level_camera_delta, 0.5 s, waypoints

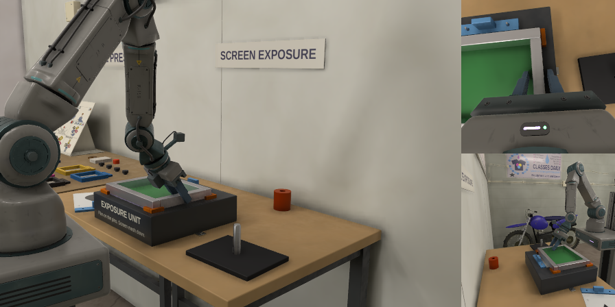R -131 345 1190, 41 82 40, 68 1 -73, 38. Camera 446, 0 19 98, 100 -1 0

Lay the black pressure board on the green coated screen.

R506459455500499500503
